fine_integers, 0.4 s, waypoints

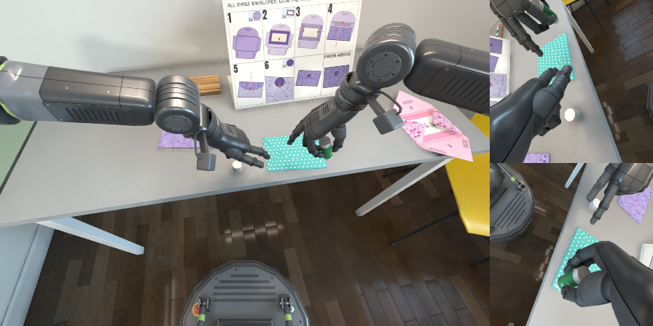R 433 -203 103, -1 -45 -89, 8 89 -45, 16, tips 14 36 125, 24 68 125, 5 68 124, -18 138 105, -36 119 90. L 411 36 58, -5 16 -99, -35 92 17, 0, tips 56 -104 74, 27 -142 97, 5 -40 64, -10 -37 59, -29 -36 55. Base. Head 0 49. Camera 149 -1 493, 53 0 -85, 0 -100 0
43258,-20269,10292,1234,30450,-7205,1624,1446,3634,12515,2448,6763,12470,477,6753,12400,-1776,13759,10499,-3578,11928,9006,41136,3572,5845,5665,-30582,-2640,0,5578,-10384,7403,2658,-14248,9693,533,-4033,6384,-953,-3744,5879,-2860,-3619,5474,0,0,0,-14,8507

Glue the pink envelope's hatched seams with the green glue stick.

42033,-13971,10557,3042,31134,-3233,142,1684,5638,11810,2231,5718,12118,527,5836,12065,-1769,13773,10487,-3578,11922,9013,35390,8923,7111,6462,-30370,-2718,38,5639,-10319,7398,2636,-14262,9735,535,-4007,6398,-939,-3691,5908,-2853,-3630,5488,0,-5,-1,-7,8503
